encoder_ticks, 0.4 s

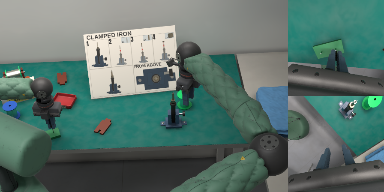R joints 102 31 -95 94 -80 90 146, 817 -58 1057, 0 0 -100, 99 12 0, 34. L joints 88 84 -100 128 -98 81 -106, 550 457 858, 0 0 -100, 49 -87 0, 6. Torso joints 614. Base. Camera -296 -757 2228, 58 48 -66, 59 -80 -6
3206,2399,971,3115,1136,3077,3704,34,3050,2999,916,3504,937,2967,843,6,614,0,0,2048

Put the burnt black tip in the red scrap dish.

3206,2398,970,3114,1135,3077,3703,34,3078,3007,963,3480,898,2989,805,0,614,0,0,2048
